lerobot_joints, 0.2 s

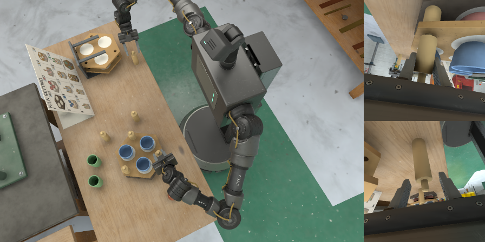R joints 57 86 -74 98 -61 32 20, 374 -479 107, 6 61 -79, -100 10 0, 58. L joints 41 51 -45 121 -62 -1 61, 442 155 129, 12 -75 -65, 99 17 0, 33. Torso joints 752. Base. Camera 420 487 1495, -11 -31 -94, -93 37 -2
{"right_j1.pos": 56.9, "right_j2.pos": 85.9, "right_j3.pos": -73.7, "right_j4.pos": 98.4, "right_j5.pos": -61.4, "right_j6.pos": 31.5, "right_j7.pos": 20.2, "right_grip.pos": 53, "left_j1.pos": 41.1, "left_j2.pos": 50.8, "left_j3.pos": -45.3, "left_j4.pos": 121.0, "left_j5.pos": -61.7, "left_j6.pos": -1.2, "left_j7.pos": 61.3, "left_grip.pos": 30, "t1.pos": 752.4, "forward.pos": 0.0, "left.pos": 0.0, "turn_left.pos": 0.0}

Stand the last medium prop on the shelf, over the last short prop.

{"right_j1.pos": 53.9, "right_j2.pos": 84.2, "right_j3.pos": -75.2, "right_j4.pos": 97.6, "right_j5.pos": -57.0, "right_j6.pos": 29.9, "right_j7.pos": 20.2, "right_grip.pos": 53, "left_j1.pos": 40.1, "left_j2.pos": 50.8, "left_j3.pos": -45.5, "left_j4.pos": 120.4, "left_j5.pos": -61.0, "left_j6.pos": -1.6, "left_j7.pos": 60.0, "left_grip.pos": 43, "t1.pos": 752.6, "forward.pos": 0.0, "left.pos": 0.0, "turn_left.pos": 0.0}
